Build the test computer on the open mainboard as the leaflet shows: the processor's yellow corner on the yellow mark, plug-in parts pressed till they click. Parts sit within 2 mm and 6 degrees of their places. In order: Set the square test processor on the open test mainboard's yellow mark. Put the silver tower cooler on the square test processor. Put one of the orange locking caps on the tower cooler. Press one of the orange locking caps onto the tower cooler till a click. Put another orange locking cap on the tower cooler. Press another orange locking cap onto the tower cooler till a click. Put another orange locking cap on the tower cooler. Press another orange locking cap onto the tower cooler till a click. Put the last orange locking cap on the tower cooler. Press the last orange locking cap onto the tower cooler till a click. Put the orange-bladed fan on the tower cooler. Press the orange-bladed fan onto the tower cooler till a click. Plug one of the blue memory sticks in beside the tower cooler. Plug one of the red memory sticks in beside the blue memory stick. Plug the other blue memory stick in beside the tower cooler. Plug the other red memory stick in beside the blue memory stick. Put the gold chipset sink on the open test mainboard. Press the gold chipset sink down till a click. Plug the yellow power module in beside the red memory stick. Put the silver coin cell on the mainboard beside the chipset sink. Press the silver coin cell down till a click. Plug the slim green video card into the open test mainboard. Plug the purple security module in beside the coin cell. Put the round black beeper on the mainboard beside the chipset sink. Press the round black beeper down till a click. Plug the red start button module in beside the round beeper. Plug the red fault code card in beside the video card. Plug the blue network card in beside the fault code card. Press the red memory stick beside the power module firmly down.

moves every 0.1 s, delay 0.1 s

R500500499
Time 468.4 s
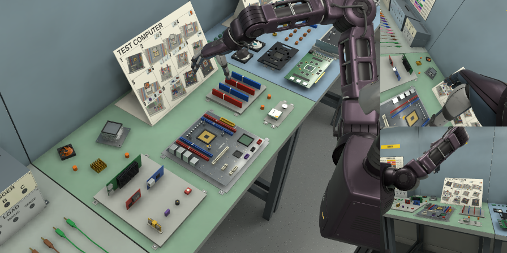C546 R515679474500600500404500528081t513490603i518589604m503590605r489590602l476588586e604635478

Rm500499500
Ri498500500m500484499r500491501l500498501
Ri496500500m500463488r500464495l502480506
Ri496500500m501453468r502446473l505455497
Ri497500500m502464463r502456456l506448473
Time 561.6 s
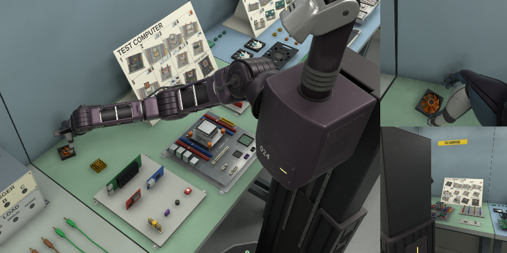C546 R398752474477597488453500588066t513500604i519579606m505579606r492534555l482533550e487700464

R495518493
R498515496500499500500
R501508499
R502503500500500500500
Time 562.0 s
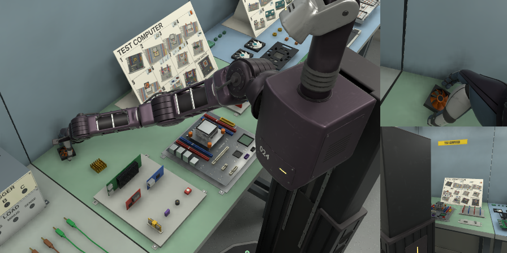C546 R396759472477597488452500588066t513500604i519579606m505579606r492534555l482533550e484700459

hold
R501499499
hold
Rt500505500i500496500m500495500
hold
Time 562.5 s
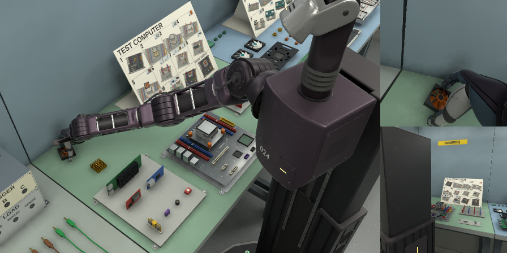C546 R396759472477597488452500588066t513500604i519579606m505579605r492534555l482533550e484700458

Rt500505500
Rt500505500i500497500m500495500
Rt500505500i500496500m500495500
Rt500505500m500495500
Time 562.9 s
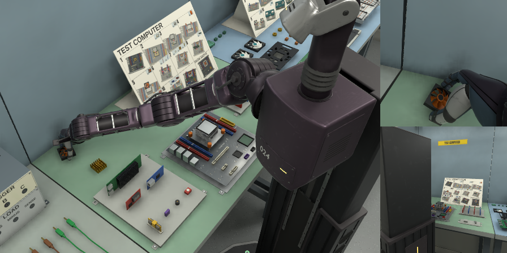C546 R396759472477597488452500588056t513506604i519575606m505574605r492534555l482533550e484700458

Rt500504500i500496500m500495500
Rt500504500i500496500m500495500
Rt500499500m500500499
Ri500496500m500501500
Rt500504500i500499500m500497500
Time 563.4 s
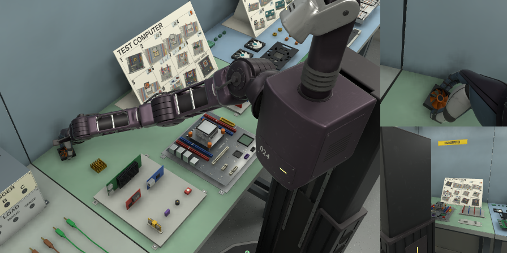C546 R396759472477597488452500588048t513509605i519569606m505569606r492534555l482533550e484700458

Rt501513499i500497499m500493499r500500498l501500498
Rt501520497i500494499m500490498
Rt501520497i500492499r500500497
R502491498500498500500i499490499m500489498l501500498
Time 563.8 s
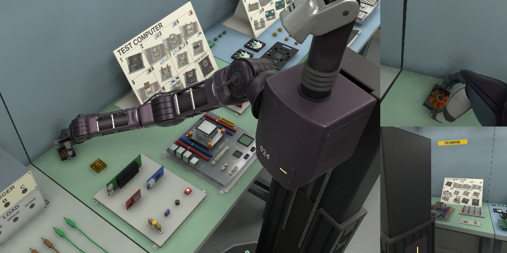C546 R396759472477597488452500588046t513510605i520569605m505568605r492534554l482533549e484700458

R504476497500496500500r500500498
R512465492500487500500r500500498l500500498
R523462483500473500500t501519497r500500498l500500498e530494546
R533468475500463500500e535487552
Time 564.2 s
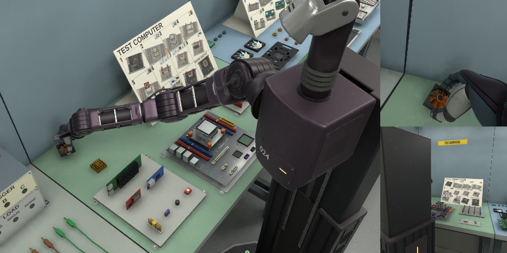C546 R398751471478597486445500584045t513510604i519568605m505568605r492534552l483533547e488700465

R537477471499458500500i500491499r500500498l500500498
R535487470499458499500
R533492471499458499500
R532494471500457500500r500501498l500501499
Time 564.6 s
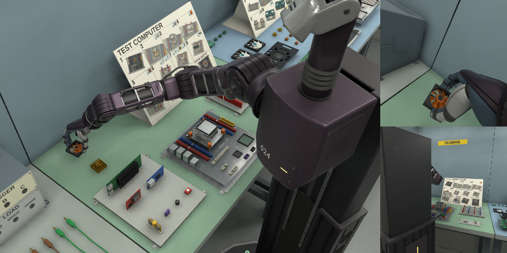C546 R412741460489597477410500543045t513510604i520568605m505568606r492533549l482533545e501694484

R531495473499458500500
R531496473499458500500
R530496474499459500500
R529495473500458500500e491479505
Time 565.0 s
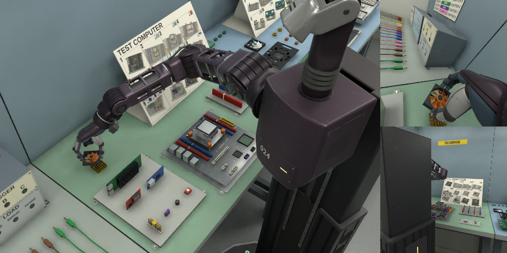C546 R423740450502597475400500491045t513510604i520568605m505568606r492534548l482534544e504681494

R529495473500458500500r499501499l500501499
R530495472499458500500
R531496472499458500500
R533495471499458500500
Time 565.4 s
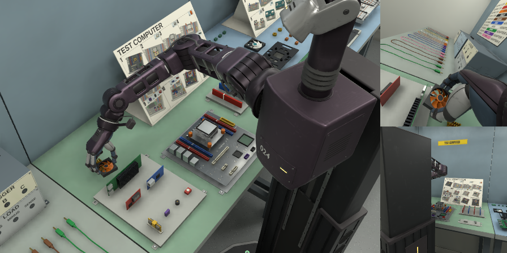C546 R438738438518597482427500432045t513510604i520568605m505568606r491535547l482535543e500676495

R534495469499458499500
R536495468500459499500
R537495466500460500500
R536495468500465500500e483507484
